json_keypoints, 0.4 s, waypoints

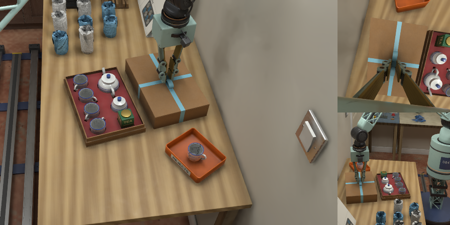R 527 -703 90, 0 0 -100, -22 97 0, 17. Camera -489 -421 1067, 64 -20 -74, -17 -98 11
{"arm": {"points": [527.2, -703.0, 210.0, 530.8, -720.9, 89.9, 522.5, -684.3, 90.1]}}

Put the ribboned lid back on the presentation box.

{"arm": {"points": [527.3, -703.0, 210.5, 529.8, -716.1, 90.5, 523.6, -689.1, 90.6]}}
